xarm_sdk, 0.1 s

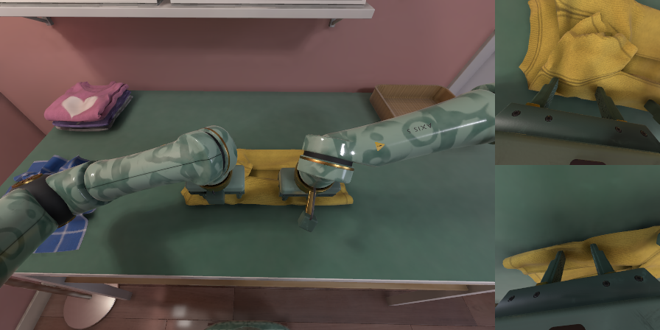R 430 -120 20, 25 0 -97, 0 100 0, 49. L 434 61 23, 25 0 -97, 1 -100 0, 70. Base. Head 0 52. Camera 180 0 456, 62 0 -78, 0 -100 0
right.set_servo_cartesian([430.4, -120.0, 20.1, -179.9, 14.4, -180.0])
right.set_gripper_position(376)
left.set_servo_cartesian([434.4, 61.4, 22.8, 179.9, -14.3, 0.5])
left.set_gripper_position(544)
base.move(0.0, 0.0, 0.0)
head.move(-0.1, 51.6)

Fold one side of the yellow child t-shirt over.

right.set_servo_cartesian([425.3, -120.0, 19.5, -180.4, 14.9, -180.1])
left.set_servo_cartesian([429.5, 61.5, 22.2, 179.9, -14.3, 0.5])
